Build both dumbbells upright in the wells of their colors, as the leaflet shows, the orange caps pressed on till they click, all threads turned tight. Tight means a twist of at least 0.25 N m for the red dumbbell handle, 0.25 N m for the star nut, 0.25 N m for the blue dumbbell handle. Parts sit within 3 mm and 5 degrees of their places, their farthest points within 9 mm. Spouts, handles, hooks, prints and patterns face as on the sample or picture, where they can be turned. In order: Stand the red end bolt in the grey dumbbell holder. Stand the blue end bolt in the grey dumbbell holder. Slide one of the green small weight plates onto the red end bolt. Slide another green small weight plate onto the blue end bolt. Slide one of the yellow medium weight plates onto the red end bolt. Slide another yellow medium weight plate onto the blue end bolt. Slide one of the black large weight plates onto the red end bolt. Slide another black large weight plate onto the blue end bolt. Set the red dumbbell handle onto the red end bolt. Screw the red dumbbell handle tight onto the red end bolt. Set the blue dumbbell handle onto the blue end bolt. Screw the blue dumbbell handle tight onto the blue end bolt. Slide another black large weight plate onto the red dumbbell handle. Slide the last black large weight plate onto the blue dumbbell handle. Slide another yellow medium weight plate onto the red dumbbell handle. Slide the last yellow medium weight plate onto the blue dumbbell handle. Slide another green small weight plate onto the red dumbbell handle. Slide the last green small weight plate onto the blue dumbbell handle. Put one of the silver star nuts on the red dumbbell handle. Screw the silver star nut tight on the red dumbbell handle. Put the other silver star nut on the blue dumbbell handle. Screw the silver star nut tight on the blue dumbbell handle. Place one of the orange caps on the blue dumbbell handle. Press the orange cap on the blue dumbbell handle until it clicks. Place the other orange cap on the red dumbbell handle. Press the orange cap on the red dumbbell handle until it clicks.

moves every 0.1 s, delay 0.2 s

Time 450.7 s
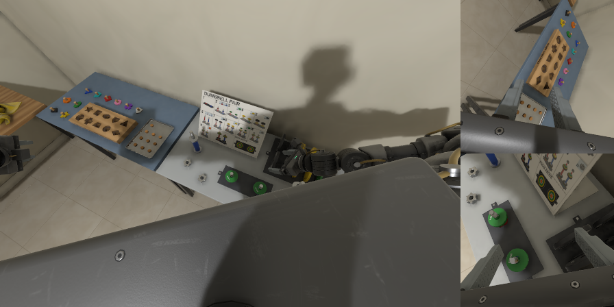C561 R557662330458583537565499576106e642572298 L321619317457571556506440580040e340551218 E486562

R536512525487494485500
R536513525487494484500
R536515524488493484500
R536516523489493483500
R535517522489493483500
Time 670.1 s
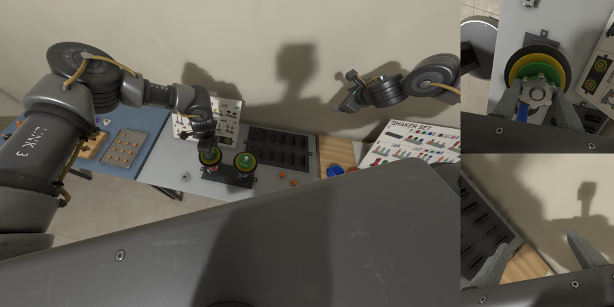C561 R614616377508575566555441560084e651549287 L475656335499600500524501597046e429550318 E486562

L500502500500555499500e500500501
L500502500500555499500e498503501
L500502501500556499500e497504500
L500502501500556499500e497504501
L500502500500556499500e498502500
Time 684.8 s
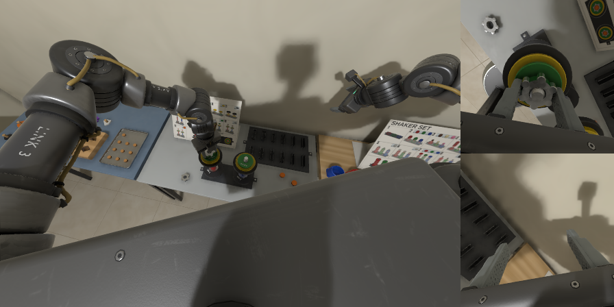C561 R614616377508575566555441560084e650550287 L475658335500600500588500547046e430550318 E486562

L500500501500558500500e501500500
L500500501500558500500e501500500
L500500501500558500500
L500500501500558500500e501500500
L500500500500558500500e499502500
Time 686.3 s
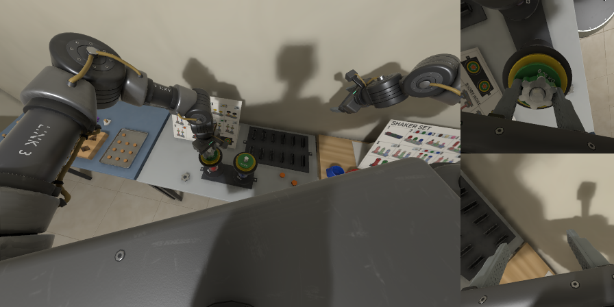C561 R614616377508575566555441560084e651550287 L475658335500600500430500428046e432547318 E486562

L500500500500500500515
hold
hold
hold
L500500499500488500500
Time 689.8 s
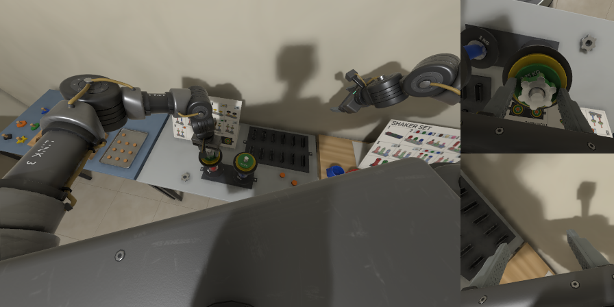C561 R614616377508575566555441560084e650549287 L475658335500600500403500525061e424564316 E486562

L500500500500500500460
L500500500500500500460
L500500500500500500460
L499500500500500500460
L499500499500500500490
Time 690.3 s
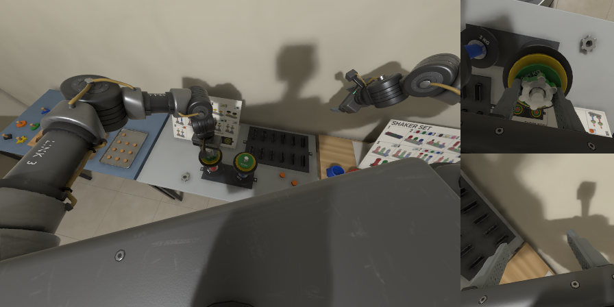C561 R614616377508575566555441560084e650549287 L475658335500600500403500525046e424564316 E486562

L499500499500512500490
L500500500500534500490
L500500500500551499500e505487503
L500500500500558499500
L500500500500558499500
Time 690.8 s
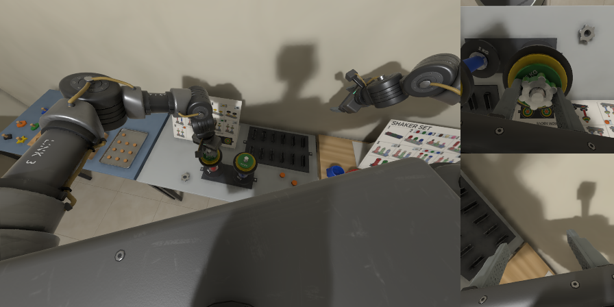C561 R614616377508575566555441560084e650549287 L475658335500600500414500552046e424563316 E486562

L499500500500558499500e506484503
L499500500500558499500
L499500500500557499500
L500500500500559500500e509484501
L499500500500558500500
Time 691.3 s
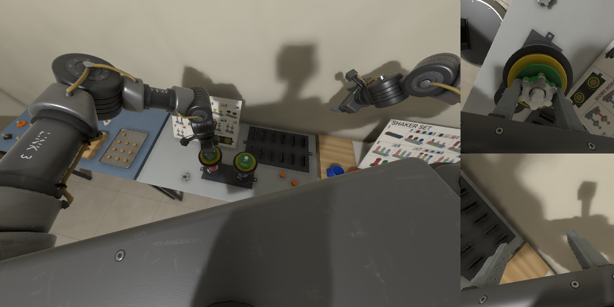C561 R614616377508575566555441560084e650549287 L475658335500600500497500600046e427555318 E486562

Re500500500 L499500500499558500500e505491501
Re500498500 L499500500499558500500e502497500
Re499498500 L499500500499558500500e501498500
Re499499500 L499500500499558500500e500500500
Re499500500 L499500501499558500500e499502500
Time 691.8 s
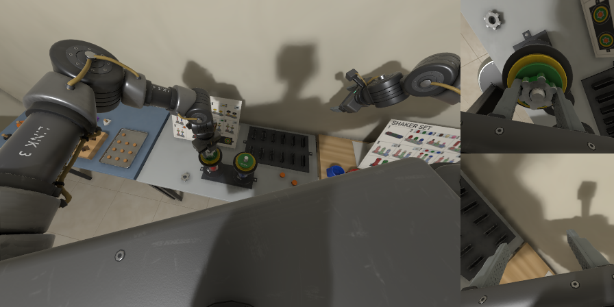C561 R614616377508575566555441560084e650550287 L475658335500600500583500555046e430550318 E486562

L499500501499558500500e500502500
L500500501500558500500e501501501
L500500500500558500500e502498500
L500500500500559500500e502499501
Re500498500 L500500501500558500500e501500500
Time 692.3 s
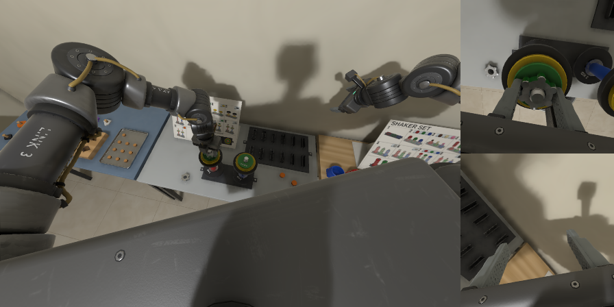C561 R614616377508575566555441560084e651549287 L475658335500600500591500460046e430550318 E486562

L500500501500558500500e501500500
L500500500500558500500e501500500
L500500500500559500500e502500501
L500500500500558500500e501501501
L500500500500558500500e500503501
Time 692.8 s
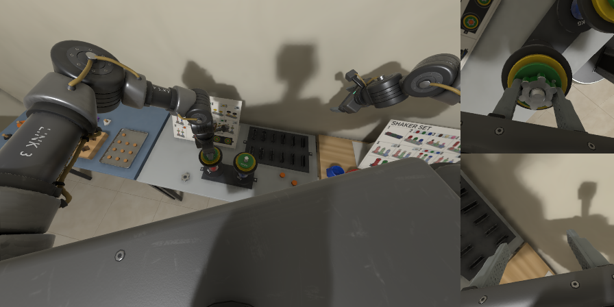C561 R614616377508575566555441560084e651549287 L475659335500600500505500400046e430550318 E486562

L500500500500558500500e501500500
L500500500500547500500
L500500500500525500500
hold
hold
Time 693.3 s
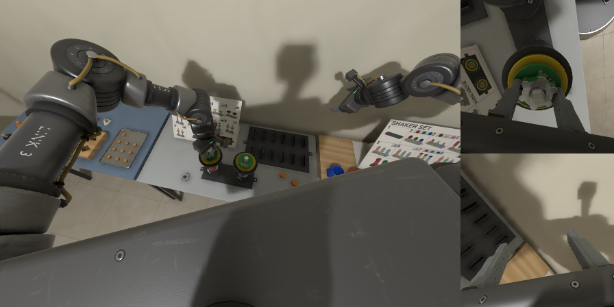C561 R614616377508575566555441560084e651549287 L475658335500600500431500427046e431550318 E486562

hold
L500500500500500500515
hold
hold
hold
hold
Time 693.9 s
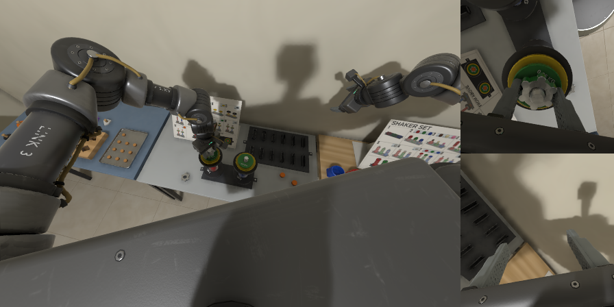C561 R614616377508575566555441560084e651549287 L475658335500600500430500429054e431549318 E486562

hold
L500500499500488500500
L500500499500467500500
L500500500500449500500
L499500501500443500500
L499500500500442500500
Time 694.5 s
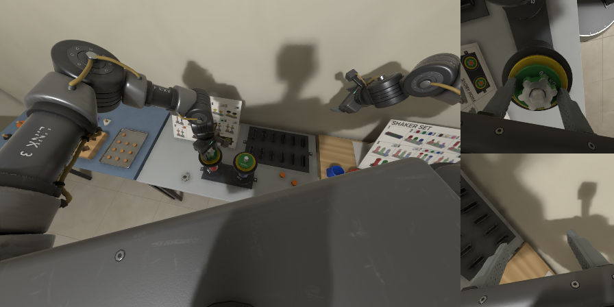C561 R614616377508575566555441560084e650549287 L475658335500600500453500412061e429552318 E486562

L499500500500442500500
L500500499500442501500
L500500499500441501500
L500500500500442500500
L500500500500443500500
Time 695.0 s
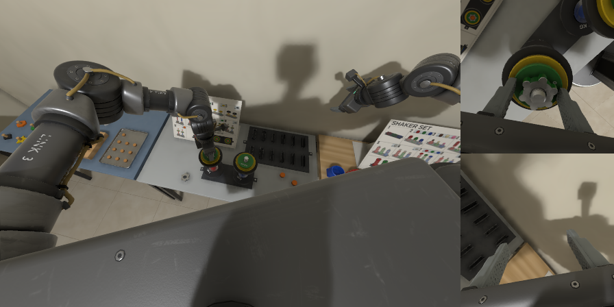C561 R614616377508575566555441560084e651549287 L475658335500600500540500408061e426559317 E486562

L500500500500443500500e498512498
L500500500500442500500e501503500
L500500500500442500500e500500500
L500500499500442501500e501498500
L499500499500442501500e501500500
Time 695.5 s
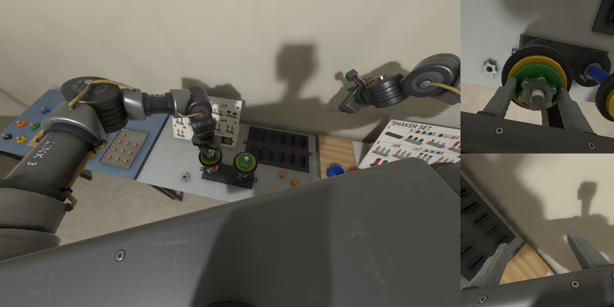C561 R614616377508575566555441560084e651549287 L475659335500600500600500495061e424565316 E486562

L499500500500442500500e499500500
L500500500500442500500e500501500
L500500500500442500500e500500500
L500500500500442500500e500500500
L500500500500441500500e500500500
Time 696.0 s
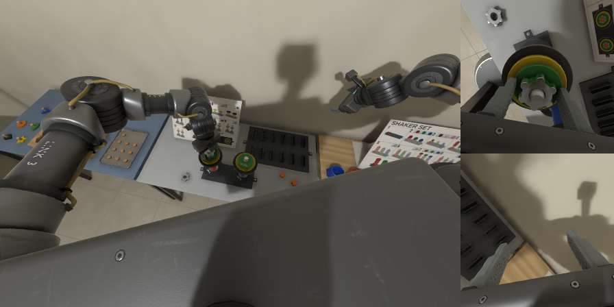C561 R614616377508575566555441560084e650549287 L475659335500600500566500575061e423565316 E486562

L500500500500441500500e500501500
L500500500500441500500e500500500
L499500499500442500500e502499501
L499500499499442500500e500500500
L500500500499442500500e500498500
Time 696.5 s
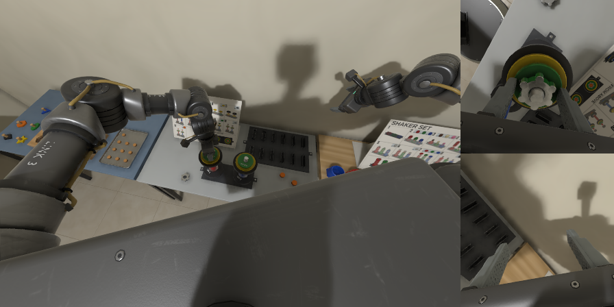C561 R614616377508575566555441560084e650549287 L475659335500600500471500596061e423565316 E486562

L500500500500442500500e500501500
L500500500500454501500
L500500499500476500500
hold
L499500500
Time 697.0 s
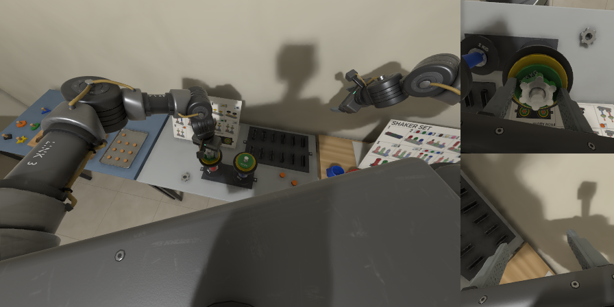C561 R614616377508575566555441560084e650549287 L475659335500600500405500532061e423565316 E486562

L500500500500500500460
L500500500500500500460
L500500500500500500460
L500500500500500500460
L499500500500500500490
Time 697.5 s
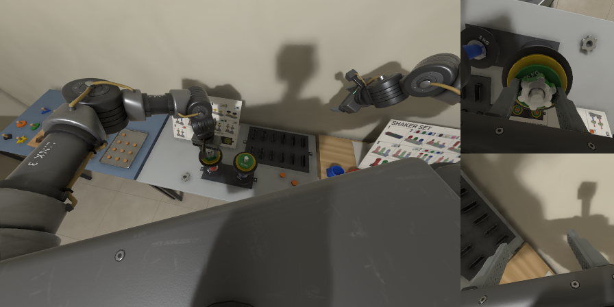C561 R614616377508575566555441560084e651549287 L475659335500600500403500525046e423566316 E486562

L499500500500500500490
L500500500500512500490
L500500500500533500500
L500500500500550500500
L500500500500556500500e505484503
L500500500500558500500
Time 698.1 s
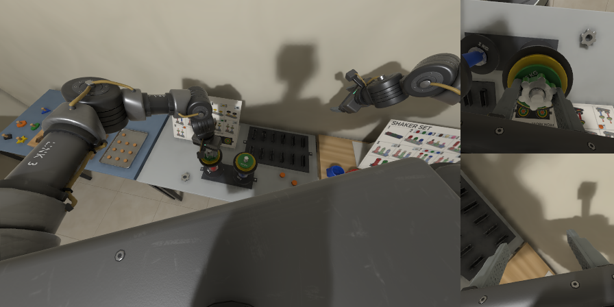C561 R614616377508575566555441560084e651549287 L475659335500600500414500551046e424564316 E486562

L500500500500558500500
L500501500500558500500e507484502
L499501500500558500500
L499501500500557500500
L500501500500557500500e510485502
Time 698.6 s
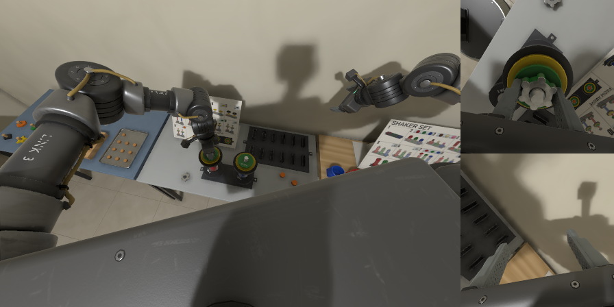C561 R614616377508575566555441560084e651549287 L475659335500600500496500600046e427556318 E486562

L500501500500557500500
L499501500500558500500e506492501
L499501500500558500500e499502500
L499501501500557500500
L500501501500557500500e502500500
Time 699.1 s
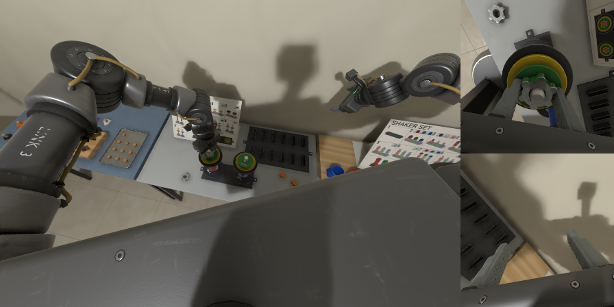C561 R614616377508575566555441560084e650549287 L475659335500600500576500565046e430550318 E486562

L500501500500558500500e501501500
L500501500500557500500e499503500
L500502501500558500500e500503500
L500502501500558500500e501499499
L500502500500558500500e500501499
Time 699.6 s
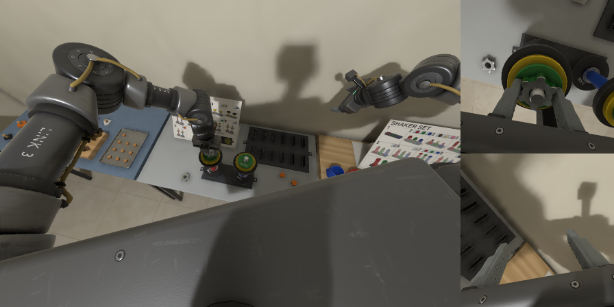C561 R614616377508575566555441560084e651549287 L475658335500600500593500464046e430551318 E486562

L500502500500558500500e499502499
L500502501500558500500e501501500
L500502501500558500500e501502500
L500502500500558500500
L500502500500545500500e500502500
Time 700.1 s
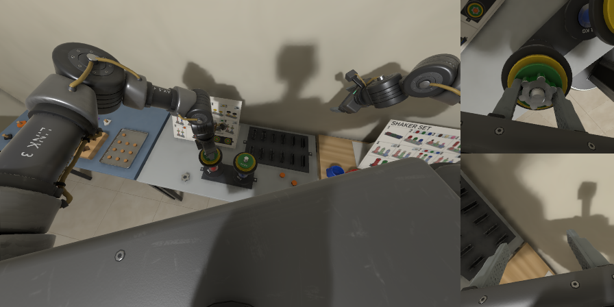C561 R614616377508575566555441560084e651549287 L475659335500600500530500405046e430550318 E486562

L500502500500525500500
hold
hold
hold
L500502500500504500515
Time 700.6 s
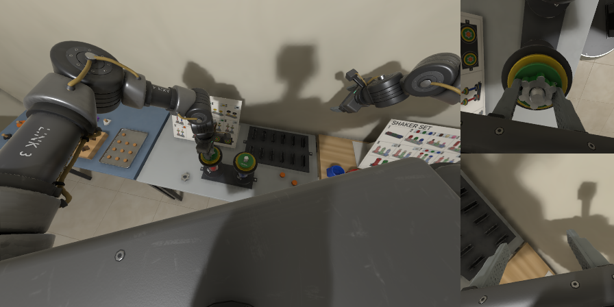C561 R614616377508575566555441560084e651549287 L475658335500600500473500404046e430550318 E486562

hold
hold
hold
hold
hold
hold
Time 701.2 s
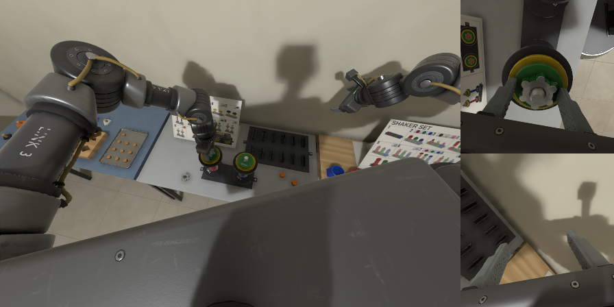C561 R614616377508575566555441560084e650549287 L475658335500600500470500405061e430550318 E486562

hold
L500490500
L497480500500499500500
L483478499500493500500
L467489496499487500500
L454503494499482500500
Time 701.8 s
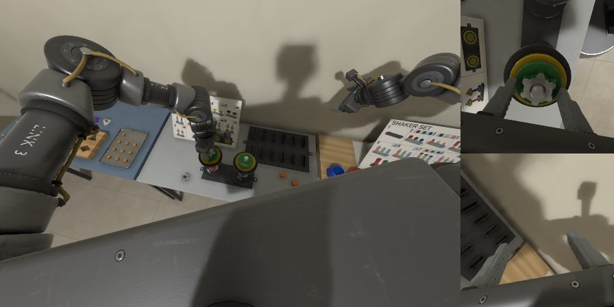C561 R614616377508575566555441560084e650549287 L475655335500600500469500405061e429547318 E486562

L450515494500481500500
L452524493500481500500
L456530493500481500500e458530487
L461535492500481500500e463535486
L465540491500481500500
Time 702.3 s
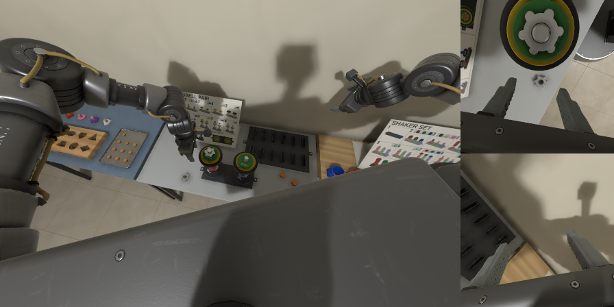C561 R614616377508575566555441560084e651549287 L453658332500600500500500400061e406552314 E486562

L470544491500481500500
L476547492500481500500e483542484
L483549493500481500500e489547483
L486552492500481501500e496547483
L491551493501482501500
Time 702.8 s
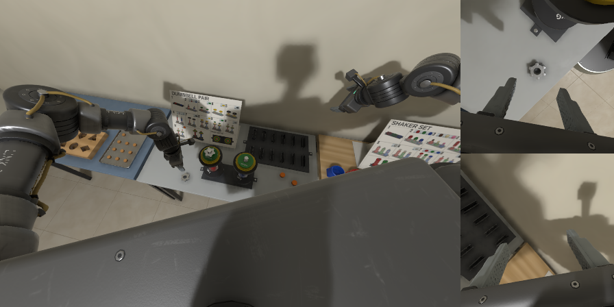C561 R614616377508575566555441560084e651549287 L437680328500600499533499406061e396573306 E486562

L495549495501485500500
L497542497501490500500
L498532498
L499518499
hold
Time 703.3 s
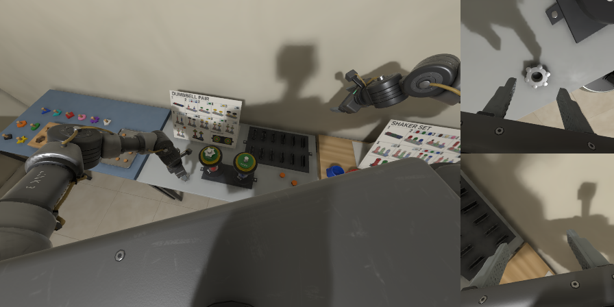C561 R614616377508575566555441560084e651549287 L434704326500600499555499417061e400591300 E486562

hold
hold
hold
L500504500500501500500
L500510500
L500516500
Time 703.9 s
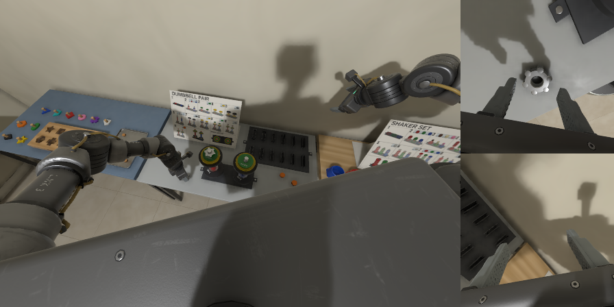C561 R614616377508575566555441560084e651549287 L433707325500600500555500417061e400592300 E486562

L500519500500501500500
L500518499
L499513500500500500500
L500507500
hold
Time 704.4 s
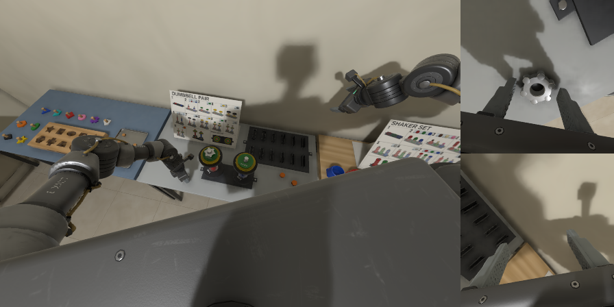C561 R614616377508575566555441560084e651549287 L433715325500600500554500416061e405598298 E486562

hold
L499500500500500500460
L499500500500500500460
L500500500500500500460
hold
L500500500500500500460
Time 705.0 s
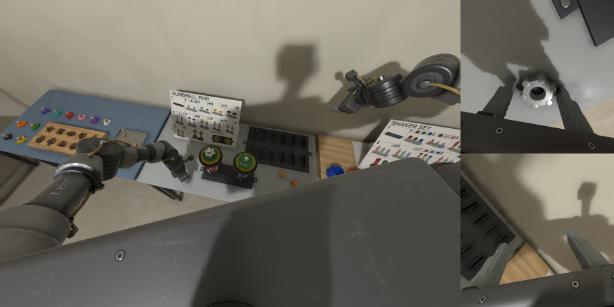C561 R614616377508575566555441560084e651550287 L433716325500600499554499416054e406598298 E486562

L500500500500500500490
L500500500500500500490
L500500500500500500490
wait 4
L500486500
L500472499
L499457500
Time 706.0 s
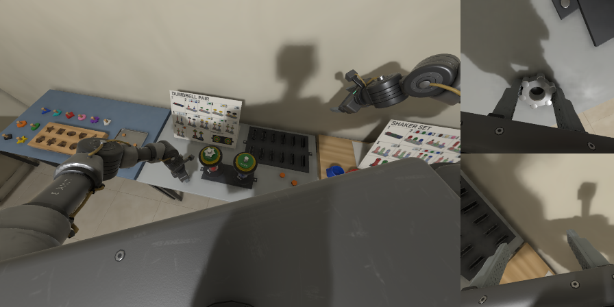C561 R614616377508575566555441560084e651549287 L433716325500600499554499416046e406598298 E486562

L500449499
L501443501500504500500
L502441500500507500500
L505442501499510500500
L509442501499510500500
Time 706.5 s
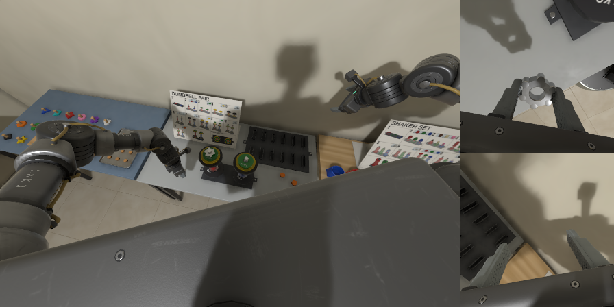C561 R614616377508575566555441560084e651550287 L434690325500600500550500414046e393580302 E486562

L515443502499511500500
L520445502499511500500
L523446502499511500500
L524446503500510500500
L524448503500510500500
